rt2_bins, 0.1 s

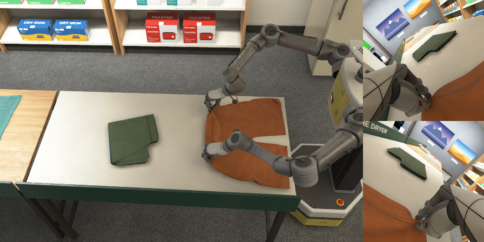R 773 -66 66, 16 -1 -99, 99 0 16, 0, tips 17 42 134, 26 55 136, 4 54 135, -11 51 131. L 771 266 66, 16 0 -99, -99 0 -16, 0, tips 17 -44 134, 26 -58 137, 5 -59 135, -11 -51 132. Base. Camera 780 1273 1693, 8 -60 -79, -100 -7 -4

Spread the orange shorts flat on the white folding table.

0 137 128 124 128 126 127 255 128 128 128 128 128 128 128 128 128 128 128 128 137 128 124 128 126 128 255 128 128 128 128 128 128 128 128 128 128 128 128 128 128 128
